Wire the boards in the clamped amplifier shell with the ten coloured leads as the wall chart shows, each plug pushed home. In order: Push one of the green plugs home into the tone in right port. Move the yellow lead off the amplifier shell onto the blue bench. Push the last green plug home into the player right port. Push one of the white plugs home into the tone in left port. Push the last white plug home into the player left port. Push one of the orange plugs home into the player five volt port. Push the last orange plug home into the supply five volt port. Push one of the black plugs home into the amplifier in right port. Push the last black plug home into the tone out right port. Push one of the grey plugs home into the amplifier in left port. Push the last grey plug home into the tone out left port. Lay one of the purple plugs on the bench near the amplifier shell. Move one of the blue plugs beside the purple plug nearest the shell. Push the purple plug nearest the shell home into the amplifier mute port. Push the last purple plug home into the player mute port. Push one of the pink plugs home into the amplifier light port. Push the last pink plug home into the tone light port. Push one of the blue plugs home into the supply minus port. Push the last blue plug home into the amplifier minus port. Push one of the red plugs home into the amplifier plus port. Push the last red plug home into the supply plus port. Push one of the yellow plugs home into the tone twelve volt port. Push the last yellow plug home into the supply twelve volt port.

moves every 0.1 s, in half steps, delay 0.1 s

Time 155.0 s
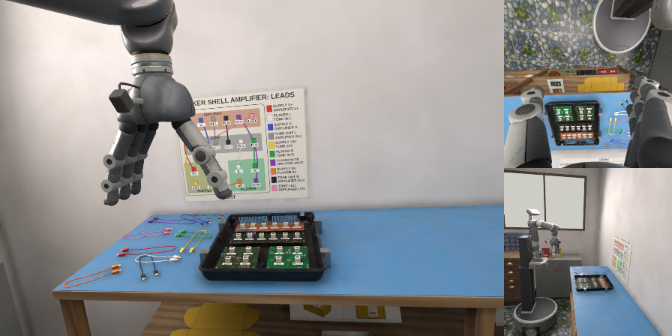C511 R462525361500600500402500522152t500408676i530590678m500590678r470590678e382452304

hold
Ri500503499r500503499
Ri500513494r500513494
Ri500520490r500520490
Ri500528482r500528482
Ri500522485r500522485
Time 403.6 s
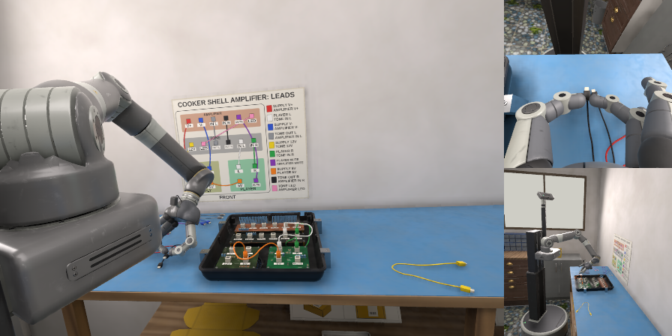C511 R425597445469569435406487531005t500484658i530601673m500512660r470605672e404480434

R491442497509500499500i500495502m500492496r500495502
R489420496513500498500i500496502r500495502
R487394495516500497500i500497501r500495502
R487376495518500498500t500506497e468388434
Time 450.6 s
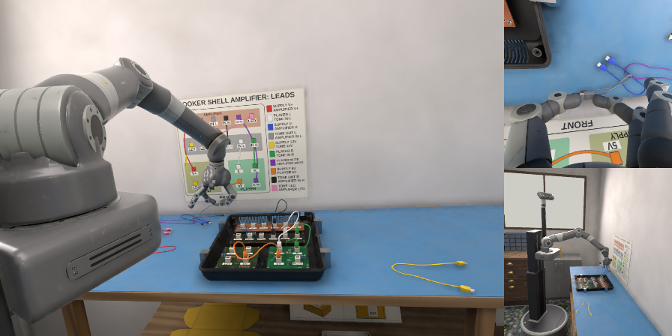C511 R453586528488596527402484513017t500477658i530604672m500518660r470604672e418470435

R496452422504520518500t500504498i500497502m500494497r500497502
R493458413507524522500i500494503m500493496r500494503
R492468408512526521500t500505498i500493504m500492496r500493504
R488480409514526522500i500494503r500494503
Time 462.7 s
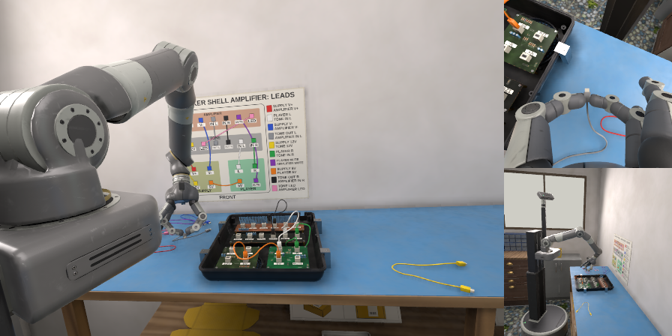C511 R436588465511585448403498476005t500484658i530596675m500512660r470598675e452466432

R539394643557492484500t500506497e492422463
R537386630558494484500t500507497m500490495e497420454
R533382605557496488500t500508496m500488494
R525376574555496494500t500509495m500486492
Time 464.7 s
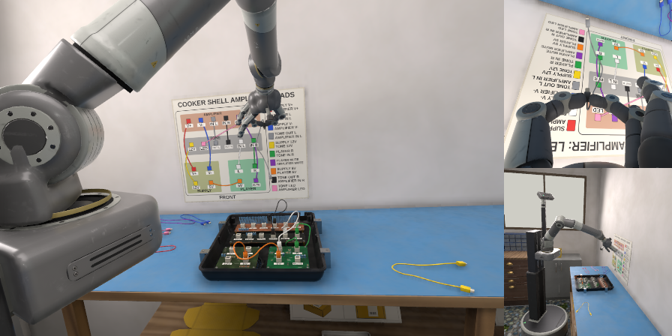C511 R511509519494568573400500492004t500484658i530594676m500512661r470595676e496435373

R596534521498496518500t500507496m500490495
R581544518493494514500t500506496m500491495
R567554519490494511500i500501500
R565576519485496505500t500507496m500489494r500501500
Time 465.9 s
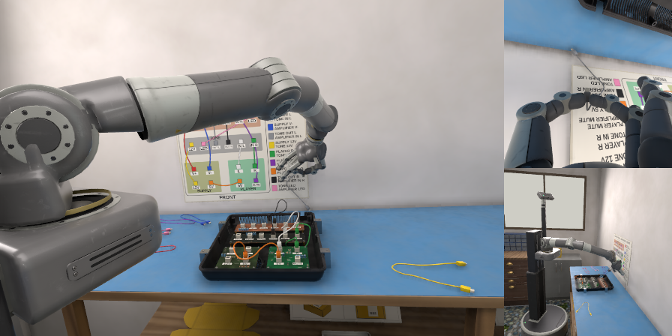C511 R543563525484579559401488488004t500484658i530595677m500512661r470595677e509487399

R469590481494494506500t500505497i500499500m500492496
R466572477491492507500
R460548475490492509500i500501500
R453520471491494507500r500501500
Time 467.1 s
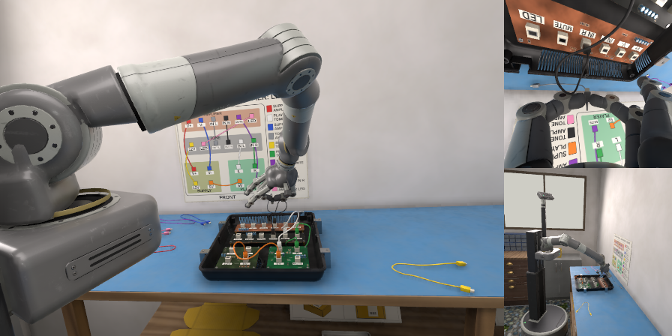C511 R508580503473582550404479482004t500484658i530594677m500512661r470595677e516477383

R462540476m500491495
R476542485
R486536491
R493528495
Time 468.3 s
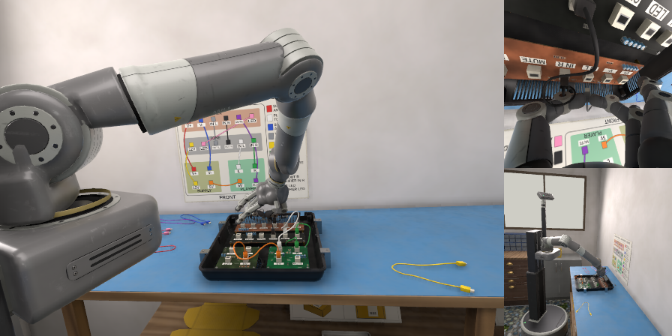C511 R501592498472582550404478481004t500484658i530594677m500512661r470595677e516479383

R501522498500496506500t500506497m500490494
R499514497499498502500t500507496m500488493
R498504495493494495500t500508495m500487492
R500496494487488489500t500509495m500485491
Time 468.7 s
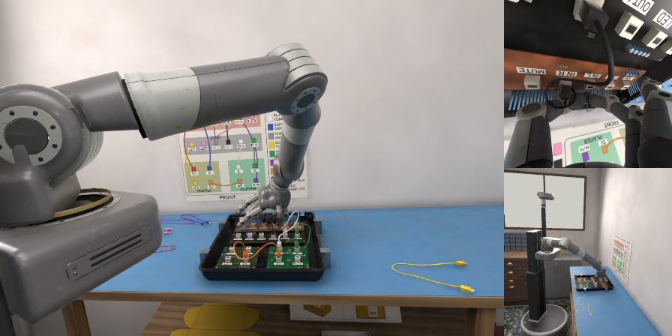C511 R501596497468582548406475479004t500484658i530594677m500512661r470595677e518485382

R500494494484484486500t500510494m500483490
R498494493484484484500t500511494m500482489
R501494492484484484500t500512493
R501494492484482484500
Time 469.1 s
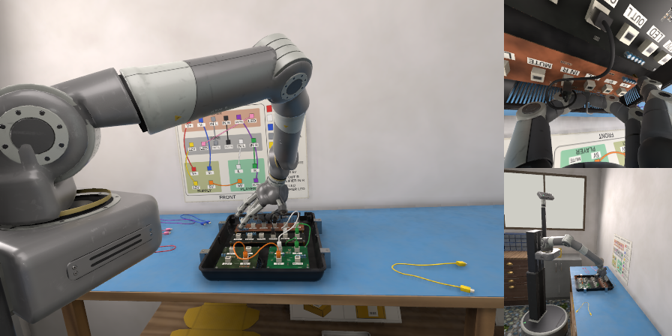C511 R501595496472590535406483470004t500484658i530594677m500512661r470595677e513479389

R501496492485482482500m500482489
R501496492487484483500
R500498494491490488500
hold
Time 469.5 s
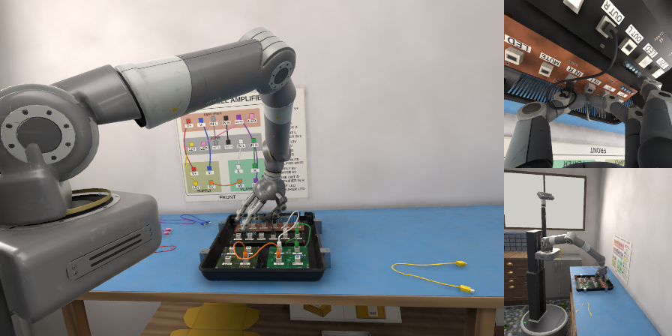C511 R501595494480595523409490459004t500484659i530594677m500512661r470595677e506473397

hold
hold
hold
hold
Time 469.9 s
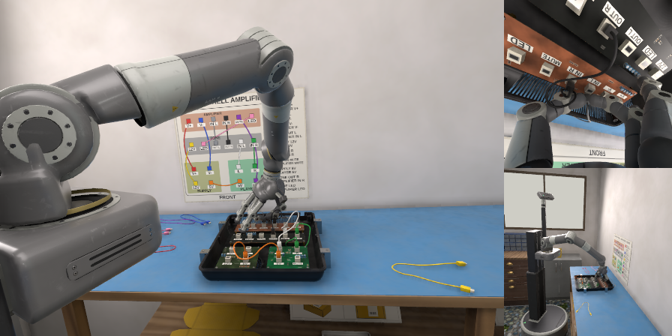C511 R501595494481596522409491459004t500484658i530594677m500512661r470595677e505473398

hold
hold
hold
hold
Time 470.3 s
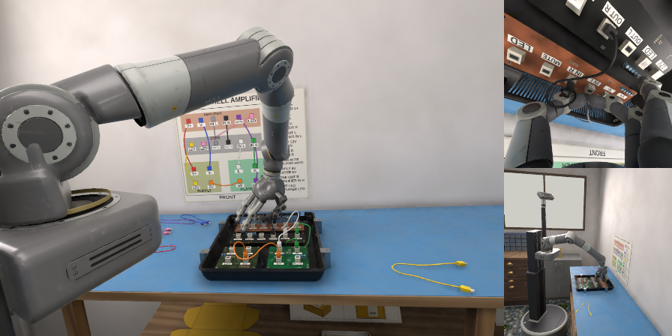C511 R501595494481596521409491459004t500484658i530594677m500512661r470595677e505472398

hold
hold
R500494500
R499488502502504501500
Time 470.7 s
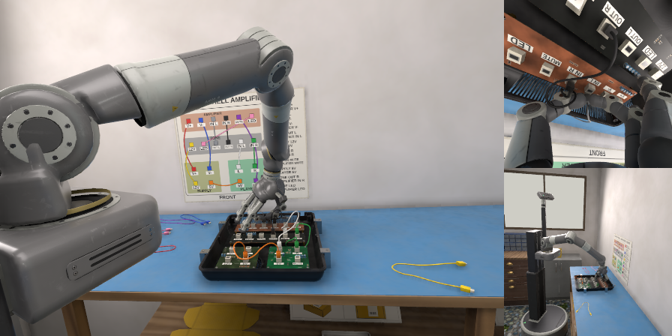C511 R501595494481596521409491459004t500484658i530594677m500512661r470595677e505472398

R499482502503520499500
R498478499503538499500t500509495i500499500m500486492r500499500
R495484496501544498500t500508496m500488493
R493496489501546498500t500509495m500486492
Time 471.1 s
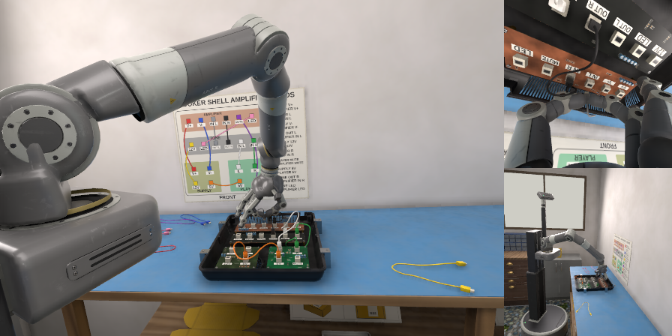C511 R501591494486595526403492478004t500484659i530594677m500512661r470594677e504467397

R493502485501546498500t500510494i500501500m500484490r500501500
R491502482499542497500t500511493m500483489
R495502490499526497500t500512493m500481488
hold
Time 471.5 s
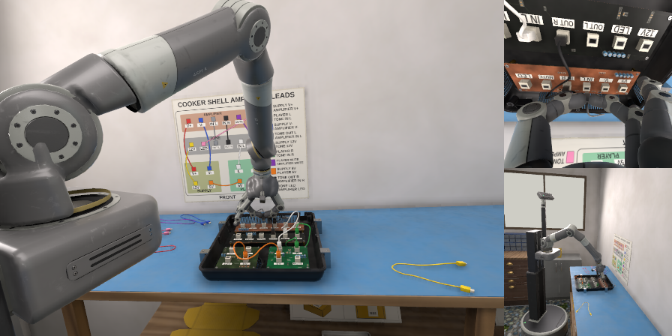C511 R500591491497596529401494509004t500484659i530595677m500512661r470595677e495456400

hold
R501500498t500511493m500483489
Rt500512493m500481488
hold
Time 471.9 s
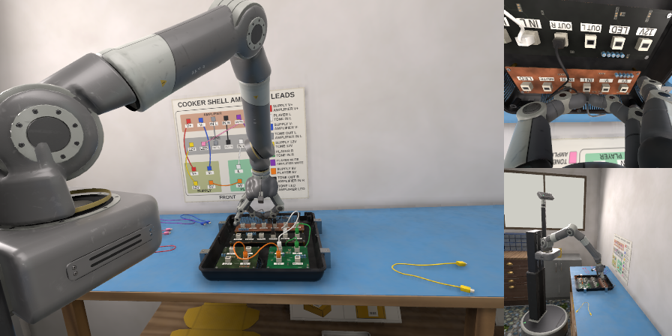C511 R500591491497596529401494511004t500484659i530595677m500512661r470595677e494455401

hold
R499504502t500511494m500483490
R499506502t500508495i500499500m500488493r500499500
R499508502t500506496m500490494
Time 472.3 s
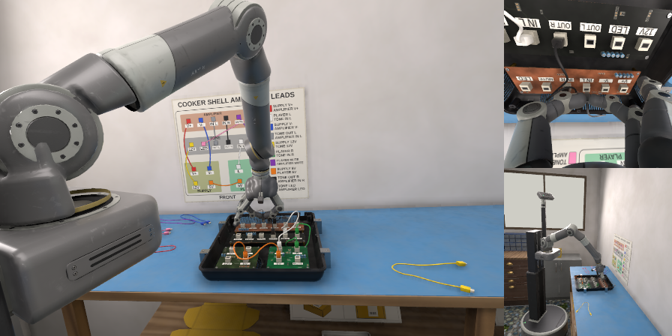C511 R500591491497596529401494511004t500485659i530595677m500512661r470595677e494455402

R500508500501500498500
R500508500
R500508500r500501500
hold
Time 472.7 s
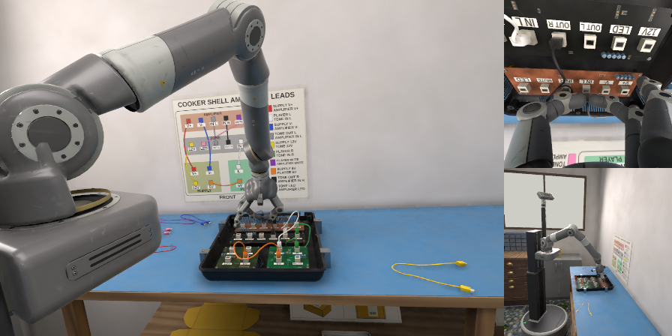C511 R499593491498596529401495511004t500485659i530593677m500512661r470593677e493456403

R500506500t500507496i500501499m500489494
Rt500508496m500487493
R500504500t500509495m500485492
R500504500499500502500t500510494m500484490
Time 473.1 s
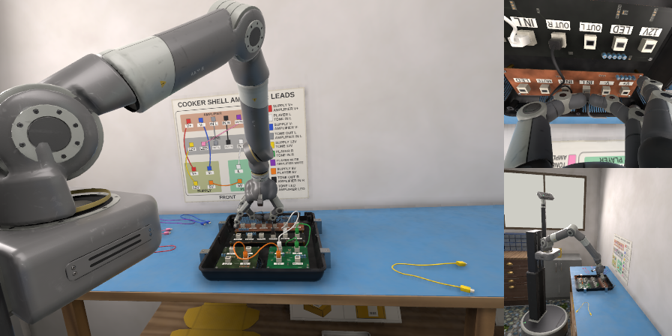C511 R500593491499596529401495511004t500485659i530594676m500512661r470595677e493456403

Rt500511493m500482489
Rt500512493m500481488
hold
hold
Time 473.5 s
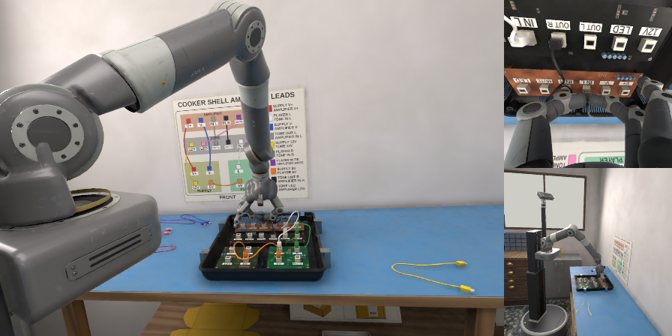C511 R500593491498596529401495511004t500485659i530594676m500512661r470595677e493456403

R500504500489500500500
R502504501477502500500
R502506501470502500500
R500506500468500499500
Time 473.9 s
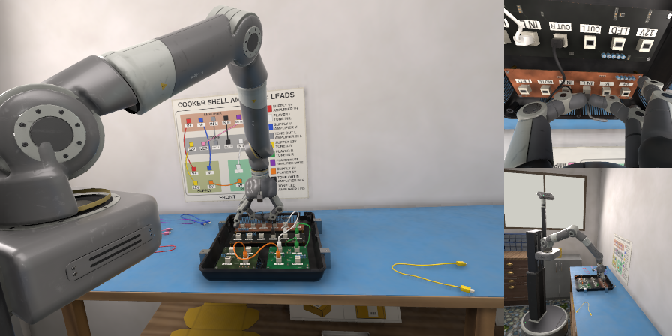C511 R500593491498598519401496512004t500485659i530594676m500512661r470595677e492458406

R500508500473500499500
R500508500479500499500
R499508497487500500500
hold
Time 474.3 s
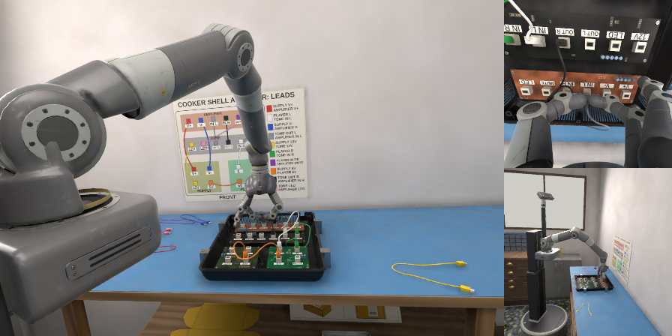C511 R500593492499600502401499512004t500485659i530594676m500512661r470595677e487463413

hold
R501512492t500514491i500501500m500478486r500501499
R501514490t500517489m500473481
R501516492t500518488m500472480r500500499
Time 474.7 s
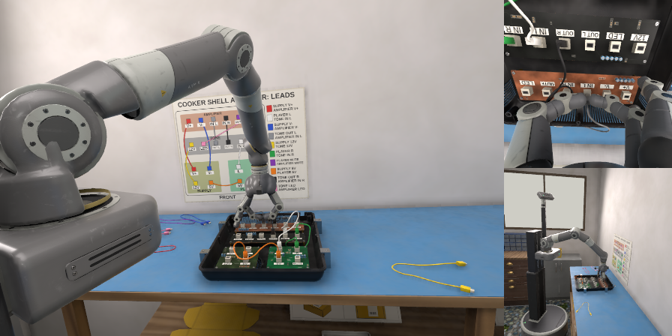C511 R500594491499600501401499512004t500485659i530595676m500512661r470595676e486464414

R502518494i500499500
R499520496
R499522496
hold
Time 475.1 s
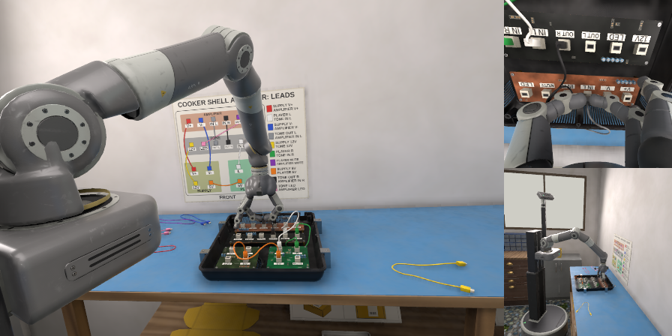C511 R500595491500600501401499513004t500485658i530594676m500512661r470594676e487464414

R499518496497500501500
hold
hold
R501506496499500502500
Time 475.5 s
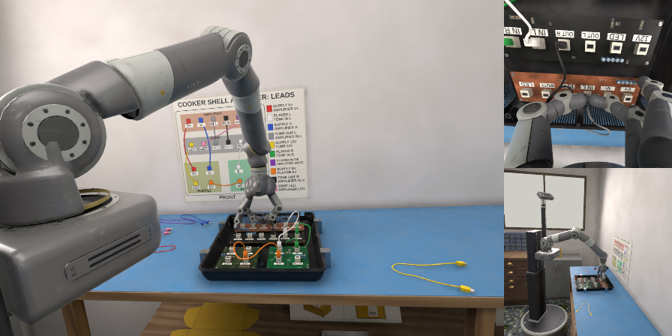C511 R500595491501600501401501513004t500485658i530594676m500512661r470594676e486464414

R501498498i500501500
R501496498t500513492i500508497m500479486r500508497
Rt500503497i500519490m500493494r500519490
Rt500497499i500523487m500503498r500524486
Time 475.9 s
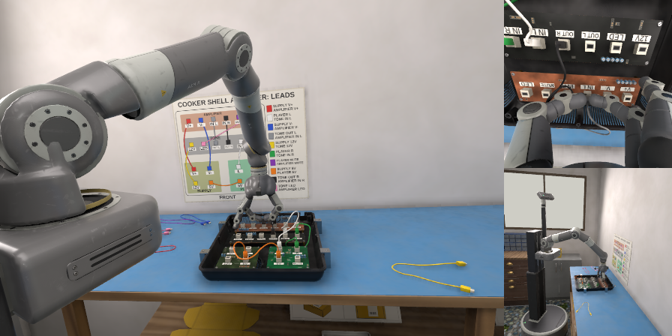C511 R500595491501600501401500513004t500485659i530597675m500512661r470596675e486464414

Rt500496499i500519487m500505498r500522485
Rt500495499i500514489m500506499r500514489
Rt500495500m500504500
Ri500505496m500501501
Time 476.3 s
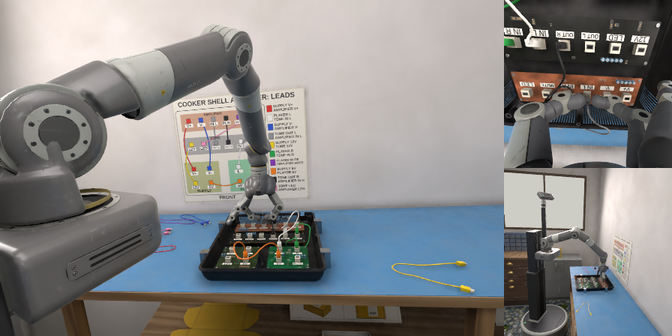C511 R500594491500600501401500512011t500482657i530621660m500517659r470623659e486464414

R500500500t500497501r500504497
R501496504t500497501
R502490507501500504500r500503497
R502492507500500506500
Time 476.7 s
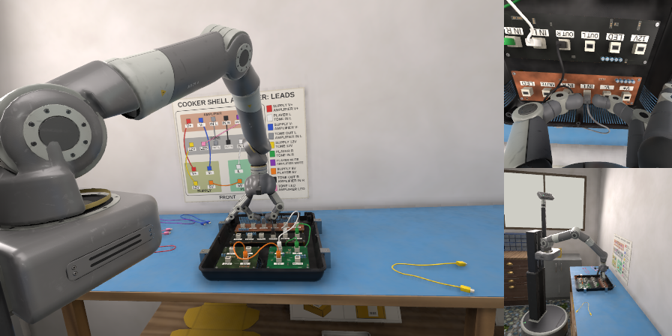C511 R500593491500600501401500513014t500480657i530625657m500517660r470624657e486464414

R502496507500500506500t500500501
Rt500502501
Rt500502500
R498500499
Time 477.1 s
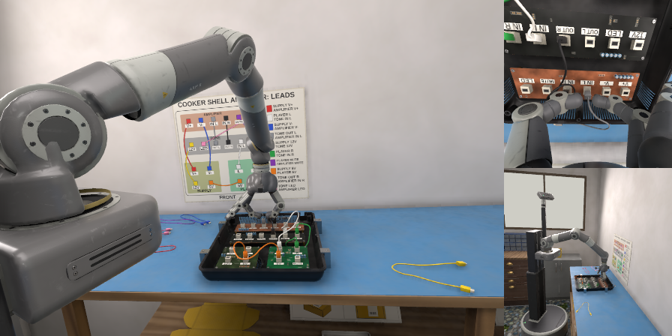C511 R500592493496600501401496513014t500480658i530625657m500517660r470625657e487465413

Rt500505500m500495500
Rt500505500
Rm500495500
Rt500504500m500495500
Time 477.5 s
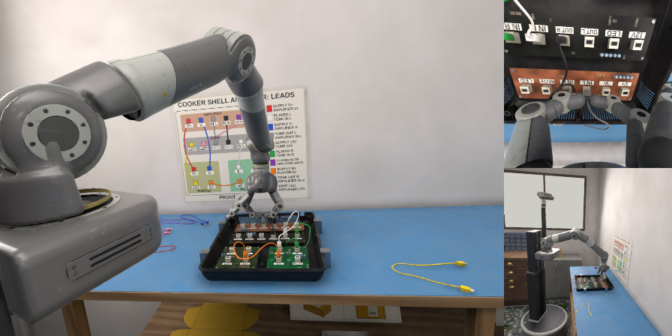C511 R500592493496600501401496513006t500484658i530625657m500513660r470625657e487465413

Rt500504500m500495500
Rt500504500m500495500
R500502500t500504500m500494500
R500506500t500505499m500494499
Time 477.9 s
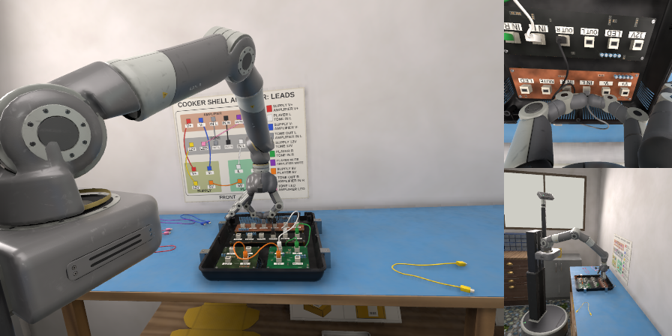C511 R500592493496600501401496513000t500487658i530625657m500508661r470625657e487465413

R500508500t500505499
R500510500t500503498m500494497r500499501
R501512498t500509494i500496503m500484490r500494505
R501514498t500514490i500493506m500476483r500493506
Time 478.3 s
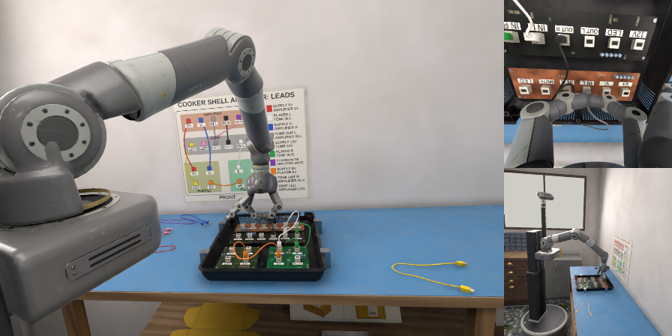C511 R500593493496600501401496513000t500489658i530625657m500507661r470624657e487466414

R498514499t500516489i500492507m500473480r500493506
R498516499i500492506r500492506
Ri500492506r500492506
R498516499i500492506r500492506
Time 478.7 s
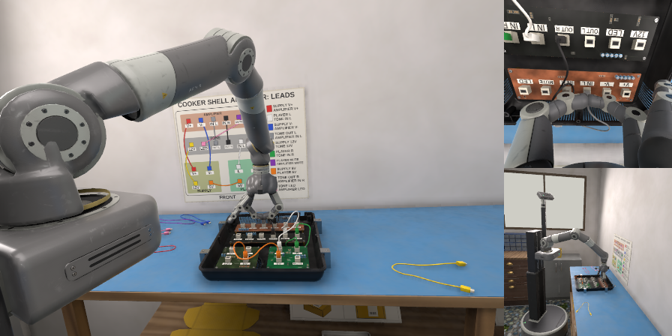C511 R500594493496600501401496513000t500489657i530615665m500507660r470615665e487466414

Ri500492505r500492505
Ri500492505r500492505
Ri500496503r500492505
Ri500495503r500492504
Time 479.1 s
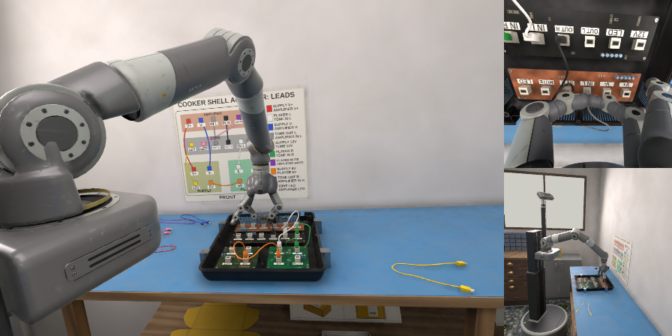C511 R500594493497600501401496513000t500489657i530606671m500507660r470607670e487466414

Ri500496502
R500512500t500514491i500498501m500476484r500499500
R500502500t500505495i500511493m500489492r500512493
R500496500500500500500t500495500i500525482m500504499r500520488
